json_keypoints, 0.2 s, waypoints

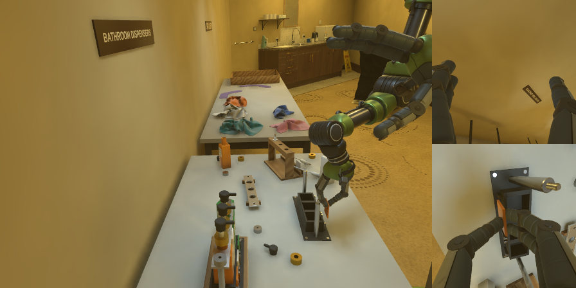R 419 63 103, 21 0 -98, 98 0 21, 0, tips 0 -8 145, 12 8 146, -12 8 146. L 512 496 571, 96 28 -8, -25 64 -73, 126, tips 0 75 145, 12 -74 147, -12 -74 147. Base. Camera 660 914 653, 12 -92 -37, -99 -10 -7
{"right": {"points": [394.0, 62.3, 220.1, 409.3, 62.5, 100.6, 428.8, 62.5, 104.8], "thumb": [0.0, -7.6, 144.7], "index": [11.5, 8.3, 146.3], "middle": [-11.5, 8.3, 146.0]}, "left": {"points": [397.2, 461.8, 580.6, 493.5, 542.5, 517.7, 530.3, 449.0, 623.7], "thumb": [0.0, 75.2, 145.4], "index": [11.5, -74.1, 146.5], "middle": [-11.5, -74.1, 146.5]}, "base": [0.0, 0.0, 0.000]}

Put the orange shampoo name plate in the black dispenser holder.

{"right": {"points": [397.8, 61.8, 218.9, 413.3, 61.8, 99.5, 432.8, 61.9, 103.7], "thumb": [0.0, 5.8, 138.2], "index": [11.5, -2.4, 141.5], "middle": [-11.5, -1.9, 141.5]}, "left": {"points": [397.1, 461.6, 580.9, 493.3, 542.3, 517.9, 530.3, 448.7, 623.8]}}
